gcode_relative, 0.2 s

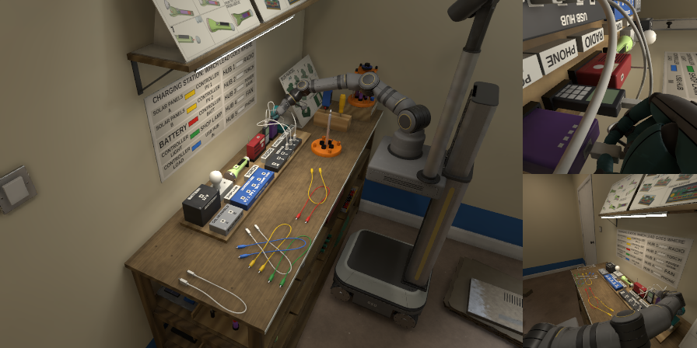R 705 30 126, 67 3 -74, -1 100 3, 3, tips 13 28 90, 15 49 92, 5 38 53. Base. Camera -20 1503 1002, 38 -71 -60, -88 -47 0

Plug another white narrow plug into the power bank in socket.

G91 G1 X0.2 Y-0.7 Z-1.0 A0.0 B0.0 C0.0 S0.0
M100 (middle) 0.0 0.0 -1.2
